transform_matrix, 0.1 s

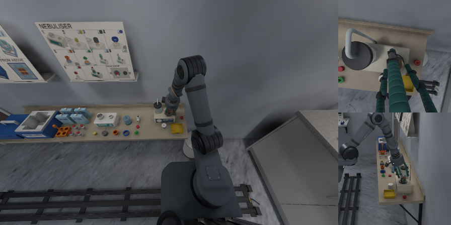R 601 150 121, 31 12 -94, 74 -65 16, 69. Camera 15 167 841, 61 -2 -79, -3 -100 0
matrix: 0.593 0.744 0.308 0.601 0.752 -0.648 0.116 0.150 0.286 0.163 -0.944 0.121; gripper: 0.069

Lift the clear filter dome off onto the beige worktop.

matrix: 0.593 0.744 0.309 0.601 0.752 -0.648 0.116 0.149 0.286 0.164 -0.944 0.119; gripper: 0.052
